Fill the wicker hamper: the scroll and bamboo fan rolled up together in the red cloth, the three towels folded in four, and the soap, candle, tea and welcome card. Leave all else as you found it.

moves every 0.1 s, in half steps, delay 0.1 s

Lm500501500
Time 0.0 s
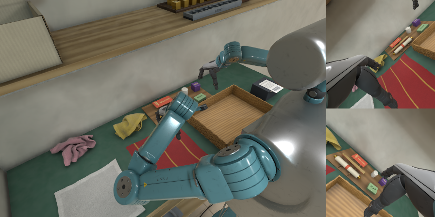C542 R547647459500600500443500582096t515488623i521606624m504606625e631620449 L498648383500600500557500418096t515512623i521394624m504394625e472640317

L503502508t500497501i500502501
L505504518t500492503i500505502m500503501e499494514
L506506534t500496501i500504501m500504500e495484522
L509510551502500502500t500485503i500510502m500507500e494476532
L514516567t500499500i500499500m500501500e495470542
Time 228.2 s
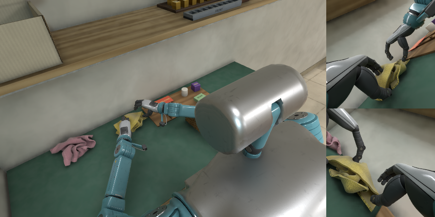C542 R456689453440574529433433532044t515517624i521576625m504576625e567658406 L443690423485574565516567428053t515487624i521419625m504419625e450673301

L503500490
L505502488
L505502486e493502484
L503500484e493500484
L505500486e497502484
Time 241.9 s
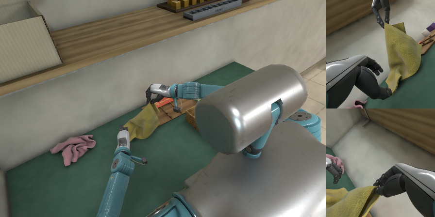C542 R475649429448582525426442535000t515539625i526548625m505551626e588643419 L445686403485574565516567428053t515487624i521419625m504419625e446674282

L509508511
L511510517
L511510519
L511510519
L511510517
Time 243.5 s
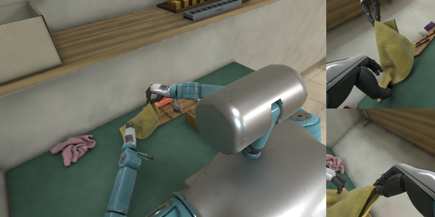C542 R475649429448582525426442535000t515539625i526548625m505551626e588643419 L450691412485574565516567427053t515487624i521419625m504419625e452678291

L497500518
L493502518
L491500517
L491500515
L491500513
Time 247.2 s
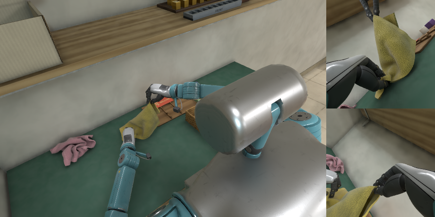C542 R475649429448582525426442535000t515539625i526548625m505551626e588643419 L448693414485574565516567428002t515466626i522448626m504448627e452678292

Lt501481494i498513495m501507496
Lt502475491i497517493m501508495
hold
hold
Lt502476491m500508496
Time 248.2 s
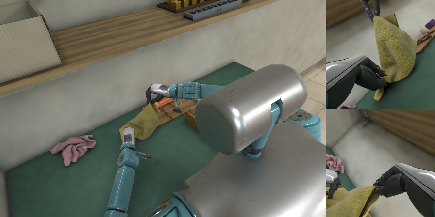C542 R475649429448582525426442535000t515539625i526548625m505551626e588643419 L448692413485574565516567428000t515464625i526451625m503450626e452678292

R506508500 L501456490e478482493
R508510499 L501444486500498500500e476480494
R510512499 L503438484
R512514499 L503434484500498500500
R512516497 L503432482500496500500
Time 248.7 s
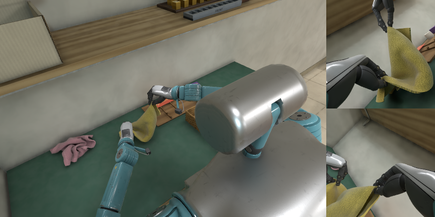C542 R477652429448582525426442535000t515539625i526548625m505551626e591644419 L448677410485574565517567428000t515464625i526451625m504450626e445672290

R514516497 L503434480500496500500
R514518497498498498500m500493496 L503434478500496500500
R516520497492496501500t501517493i495492496m500497497 L503432478502494500500
R520522497486496501500t501509497i495498499m499499499 L502430474502492502500
R522522497478494501500t500497499i497507500m499506500 L502430472502490502500e484480507
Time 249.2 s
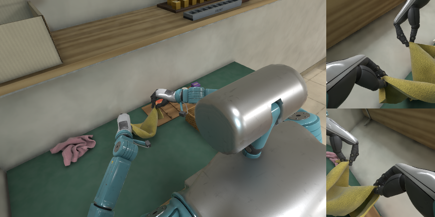C542 R482658428447583519426444537000t514540625i524550625m504552625e596646418 L449659403481574565521568429000t515464625i526451625m504450626e440667291

R522522495474492502500t501500499i498504500m500502500 L502432472502488502500e485480511
R524524494472490504500t502494499i498510499m500507499 L502438474502488500500
R524522494470492504500t502498500i498506500m500502500e534488502 L504442476504488500500
R522518495472494504500t501492500i498510499m500507500 L505450482502490500500
R522516495474494504500t500497500i500503500m500503500 L505460486502492502500
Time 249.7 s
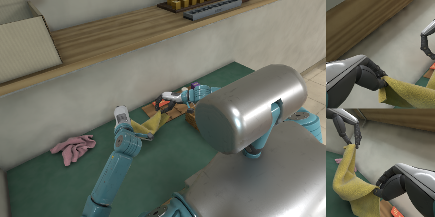C542 R487663425445583497424452544008t515535624i520559625m504558625e603645418 L449644397474572565527570433000t515464625i526451625m504450626e438664293

R522518495476494504500t500492500i501506500m500508500 L505466488502494502500
R520516497476496504500t500497500i501501501m500503500 L505468488500494500500
R520514495476498502500t500492500i501507500m500508500 L505468488500492500500
R520514495476498502500t500497500i500502500m500502500 L505470490500492500500
R520514495476498504500t500493500i500507500m500507500 L505472490500494500500
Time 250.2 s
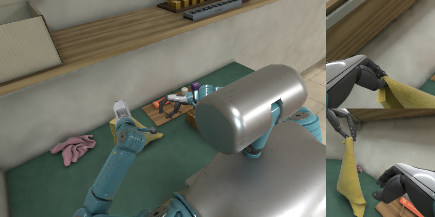C542 R493667423443578475424461552026t515526624i521567625m504568625e611643418 L451634394469571563531570436000t515464625i526451625m504450626e438661300

R520514495476498504500t500498500i500502500m500502500 L505474490500496500500
R520514495476500504500t500493500i500507500m500507500 L505478492502496500500
R518512495476500504500t500498500i500502500m500502500 L504480494502494502500
R518510493474500504500t500493500i500507500m500507500 L504482494
R518508493476500504500t500498500i500502500m500502500 L504486494500496500500
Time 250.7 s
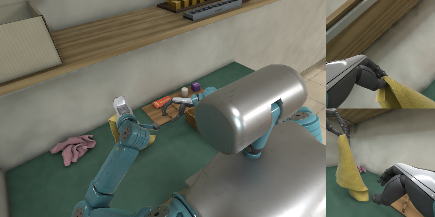C542 R498670421441569458425471559038t515520624i521574625m504574625e616642417 L452628391466570562533571438000t515464625i526451625m504450626e438659304

R516508493478500501500t500493500i500507500m500507500 L502490496
R514508495482502501500t500489500i500510500m500510500 L502494498500498500500
R510504497486502501500t500486500i500513500m500513500
R506502498490500503500t500490500
hold
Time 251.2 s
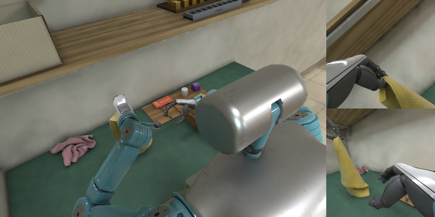C542 R501671420439560448425479563067t515506624i521588625m504588625e619643415 L452627391465570562534571439000t515464625i526451625m504450626e438658306

hold
hold
hold
hold
hold
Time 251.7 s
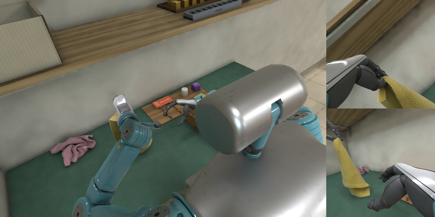C542 R501671420439560448425479563070t515504624i521589625m504589625e619644415 L452627391465570562534571439000t515464625i526451625m504450626e438658306

hold
hold
R502500500
hold
hold
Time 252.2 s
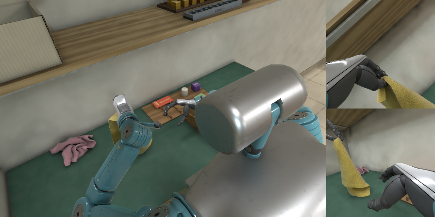C542 R501671420439560448425479563070t515504624i521589625m504589625e619644415 L452627391465570562534571439000t515464625i526451625m504450626e438658306

hold
hold
hold
hold
hold
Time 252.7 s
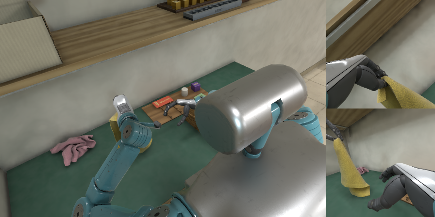C542 R501671420439560448425479563070t515504624i521589625m504589625e619644415 L452627391465570562534571439000t515464625i526451625m504450626e438658306

hold
hold
hold
hold
hold
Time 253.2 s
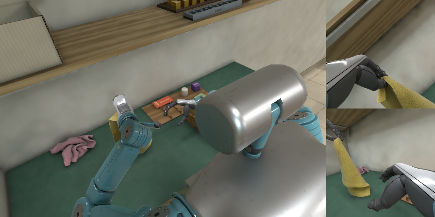C542 R501671420439560448425479563070t515504624i521589625m504589625e619644415 L452627391465570562534571439000t515464625i526451625m504450626e438658306

hold
hold
hold
hold
hold
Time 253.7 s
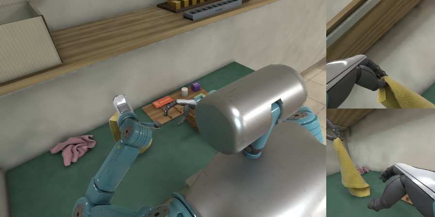C542 R501671420439560448425479563070t515504624i521589625m504589625e619644415 L452627391465570562534571439000t515464625i526451625m504450626e438658306

hold
hold
hold
hold
hold
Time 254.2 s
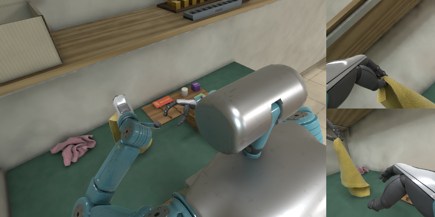C542 R501671420439560448425479563070t515504624i521589625m504589625e619644415 L452627391465570562534571439000t515464625i526451625m504450626e438658306

hold
hold
hold
hold
hold
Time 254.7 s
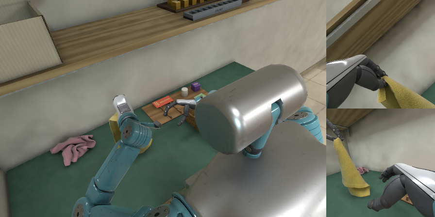C542 R501671420439560448425479563070t515504624i521589625m504589625e619644415 L452627391465570562534571439000t515464625i526451625m504450626e438658306

hold
hold
hold
hold
hold
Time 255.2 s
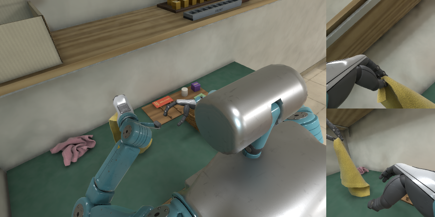C542 R501671420439560448425479563070t515504624i521589625m504589625e619644415 L452627391465570562534571439000t515464625i526451625m504450626e438658306

R498496498 L500494504502496502500
R496494496 L500488506502492502500
R496488494 L503482510504486504500
R493484492 L503478514508482505500
R491480493 L503470518511478509500e515482545
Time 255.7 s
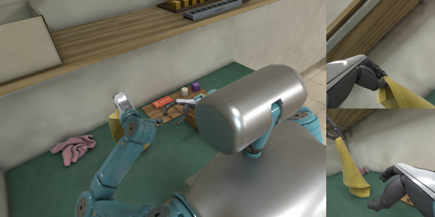C542 R500669418439560448425479563070t515504624i521589625m504589625e619643416 L452623393458567561538574445000t515464625i526451625m504450626e440657312

R489478491 L503466522511474509500e517476553
R489476489e495484508 L503462522511474509500
R491478489 L505464522511474509500t503476491
R491478491 L503468518511476509500
R491482493 L503472516509480509500
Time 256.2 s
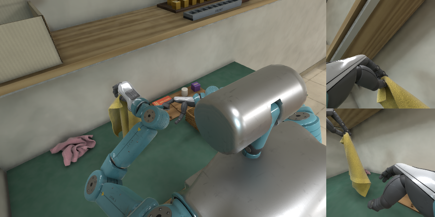C542 R498663416439560448425479563070t515504624i521589625m504589625e617640417 L452614398439557555542582462000t514464625i526451625m504450626e446650326

R494488494 L503480512506486506500
R496492496 L503486508504490504500
hold
L500498502
hold
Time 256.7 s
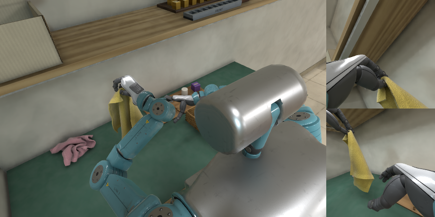C542 R497661415439560448425479563070t515504624i521589625m504589625e616639418 L452610400433553552542585468000t514464625i526451625m504450626e448648330

hold
hold
hold
hold
hold
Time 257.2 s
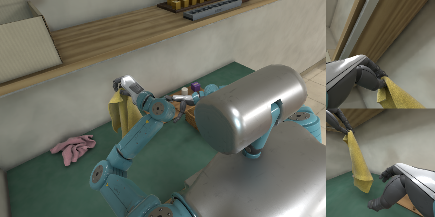C542 R497661415439560448425479563070t515504624i521589625m504589625e616639418 L452610400433553552542585468000t514464625i526451625m504450626e448648330

hold
hold
hold
hold
hold
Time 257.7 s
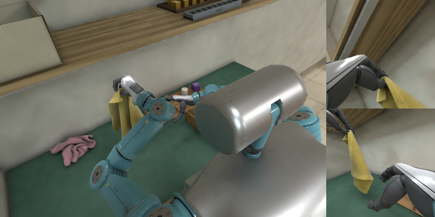C542 R497661415439560448425479563070t515504624i521589625m504589625e616639418 L452610400433553552542585467000t514464625i526451625m504450626e448648330

hold
hold
hold
hold
hold
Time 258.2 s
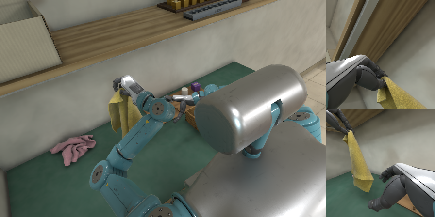C542 R497661415439560448425479563070t515504624i521589625m504589625e616639418 L452610400433553552542585468000t514464625i526451625m504450626e448648330

hold
hold
hold
hold
hold
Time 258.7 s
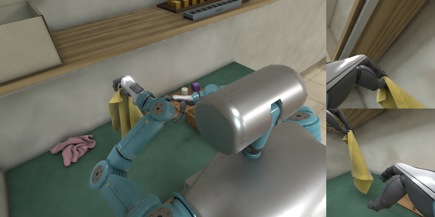C542 R497661415439560448425479563070t515504624i521589625m504589625e616639418 L452610400433553552542585467000t514464625i526451625m504450626e448648330

hold
hold
hold
hold
hold
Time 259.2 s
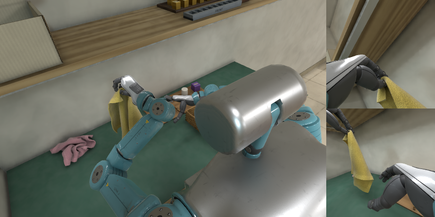C542 R497661415439560448425479563070t515504624i521589625m504589625e616639418 L452610400433553552542585467000t514464625i526451625m504450626e448648330

hold
hold
hold
hold
hold
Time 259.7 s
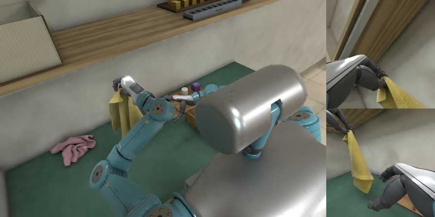C542 R497661415439560448425479563070t515504624i521589625m504589625e616639418 L452610400433553552542585467000t514464625i526451625m504450626e448648330

hold
hold
hold
hold
hold
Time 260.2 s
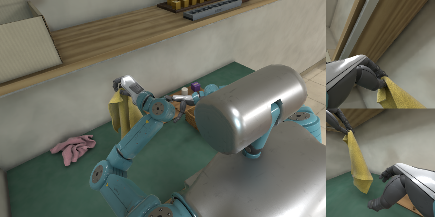C542 R497661415439560448425479563070t515504624i521589625m504589625e616639418 L452610400433553552542585467000t514464625i526451625m504450626e448648330

hold
hold
hold
hold
hold
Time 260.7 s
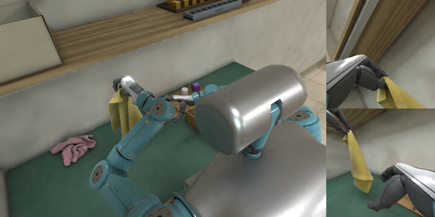C542 R497661415439560448425479563070t515504624i521589625m504589625e616639418 L452610400433553552542585467000t514464625i526451625m504450626e448648330

hold
hold
hold
hold
hold
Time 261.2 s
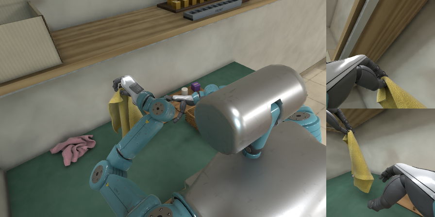C542 R497661415439560448425479563070t515504624i521589625m504589625e616639418 L452610400433553552542585467000t514464625i526451625m504450626e448648330

hold
hold
hold
hold
hold
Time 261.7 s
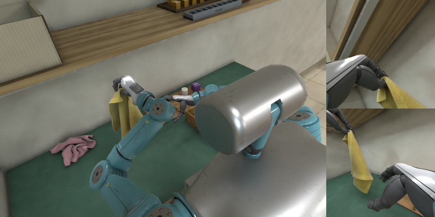C542 R497661415439560448425479563070t515504624i521589625m504589625e616639418 L452610400433553552542585467000t514464625i526451625m504450626e448648330

hold
hold
R500498496504502498500 L498498500502500500500
R497494492508504495500 L498496500502500502500
R495490488514508495500 L500496500
R493490482520512493500 L500494500502500504500
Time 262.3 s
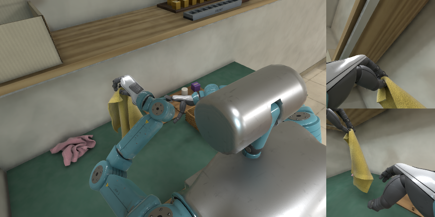C542 R496661414439563452426478564070t515504624i521589625m504589625e616639418 L452610400432552552541585468000t514464625i526451625m504450626e448648330

R491488479526514492500 L500490502504500504500
R488484477530516492500 L500488502504500504500
R486484477532518492500 L500490500504500506500
R486484477532518494500 L498490500
R486484477530518496500 L498490500502502504500
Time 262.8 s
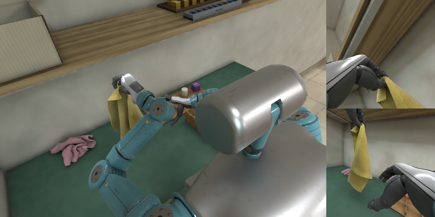C542 R494657409439576478434466567070t515504624i521589625m504589625e611644418 L452607400430548554538588471000t514464625i526451625m504450626e448647329

R488486477530518496500 L500490502504502506500
R488488477530516496500 L500492502
R486486477530514498500e448508499 L500492502502500504500
R486486477528514500500e448508497 L500490500504500504500
R488488477526514502500e447512493 L500492500504502504500
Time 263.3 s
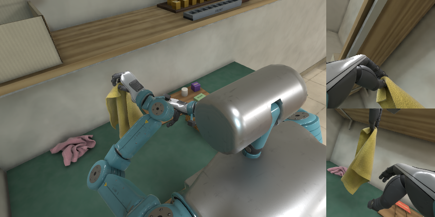C542 R490653404439579511444448564070t515504624i521589625m504589625e595648417 L452604401429543556534590474000t514464625i526451625m504450626e447646329

R488490477526512504500 L498492500502502504500
R486490477524510504500 L498492500502500504500
R486490477524510506500 L500492500502500504500
R487490479523508509500 L500494500502500504500
R489492481523506511500 L500494500
